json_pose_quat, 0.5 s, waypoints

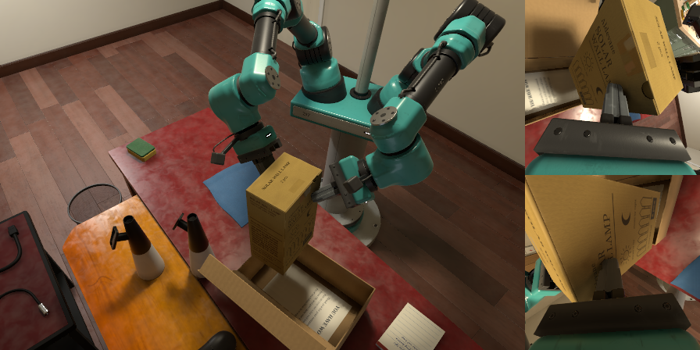R 788 -6 340, 22 62 -75, -2 -77 -64, 0. L 800 115 343, 42 -72 -55, -57 -68 45, 0. Camera 1289 241 934, -60 -32 -73, -47 88 -1
{"right": {"position": [0.788, -0.006, 0.340], "rotation": [0.336, -0.935, 0.046, -0.101], "gripper": 0.000}, "left": {"position": [0.800, 0.115, 0.343], "rotation": [0.342, 0.857, -0.204, 0.327], "gripper": 0.000}}

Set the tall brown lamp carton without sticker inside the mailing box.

{"right": {"position": [0.829, 0.085, 0.339], "rotation": [0.343, -0.933, 0.043, -0.102]}, "left": {"position": [0.841, 0.186, 0.340], "rotation": [0.348, 0.854, -0.207, 0.327]}}
